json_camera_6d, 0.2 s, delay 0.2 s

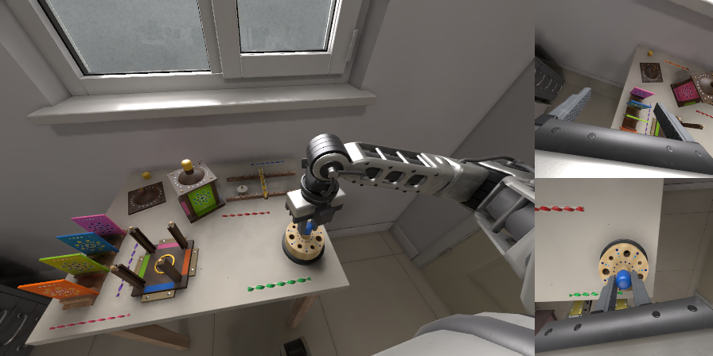R 98 120 434, 0 74 68, 95 -22 24, 24. L -495 57 259, -17 15 97, 96 -18 20, 110. Base. Camera 473, 0 -73 -68
{"right": {"position": [0.098, 0.120, 0.434], "rotation": [-0.326, -0.640, 0.696, 0.945, -0.221, 0.239], "gripper": 0.024}, "left": {"position": [-0.495, 0.057, 0.259], "rotation": [-0.205, -0.973, 0.109, 0.963, -0.181, 0.198], "gripper": 0.110}, "base": [0.000, 0.000, 0.000]}

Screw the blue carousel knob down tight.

{"right": {"position": [0.097, 0.119, 0.435], "rotation": [0.553, -0.569, 0.608, 0.833, 0.379, -0.403], "gripper": 0.021}, "left": {"position": [-0.495, 0.057, 0.260], "rotation": [-0.206, -0.973, 0.109, 0.963, -0.182, 0.198], "gripper": 0.110}, "base": [0.000, 0.000, 0.000]}
